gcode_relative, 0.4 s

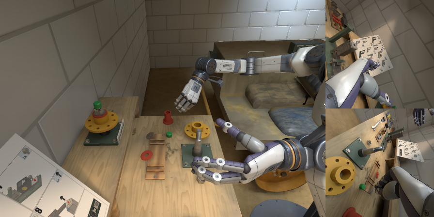R 594 -241 142, 53 -8 -84, 13 99 0, 0, tips 14 40 124, 21 49 125, 4 51 125, -13 51 121, -27 53 109. L 566 208 370, 86 -49 15, -51 -85 15, 96, tips 15 12 123, 21 -106 124, 4 -106 125, -13 -107 122, -28 -104 102. Base. Camera 647 511 658, 4 -83 -56, -100 -2 -4

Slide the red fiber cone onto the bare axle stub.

T1 G91 G1 X28.1 Y-44.4 Z-18.2 A0.0 B0.0 C0.0 S51.4
T1 M100 (thumb) -1.4 -34.3 1.5
T1 M100 (index) 0.0 32.4 2.4
T1 M100 (middle) 0.1 30.8 0.1
T1 M100 (ring) 0.0 27.6 1.2
T1 M100 (little) -1.2 29.0 0.1
